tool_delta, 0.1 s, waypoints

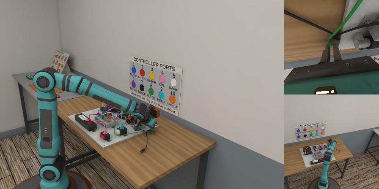R 93 698 1298, 43 77 47, -74 0 67, 12. Base. Camera 725, 1 33 94, 100 -3 0

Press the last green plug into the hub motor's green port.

R500499500500500500488 B500499500
